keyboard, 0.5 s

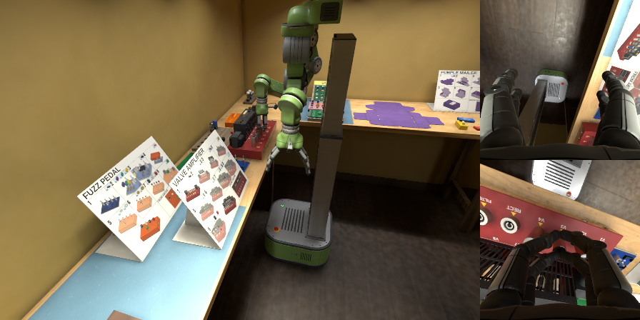R 98 590 1335, -1 100 0, 5 0 -100, 0, tips 19 -6 146, 18 7 146, -18 6 143, -18 -7 144. L 158 519 798, 0 100 0, -98 0 18, 126, tips 18 74 147, 18 -74 147, -18 -74 147, -18 74 147. Base. Camera 722, -2 51 86, 100 4 0

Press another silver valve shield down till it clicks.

R> a14 r17 s42 thumb 0 -4 2 index 0 6 2 middle 0 4 2 ring 0 -3 2 L> a1
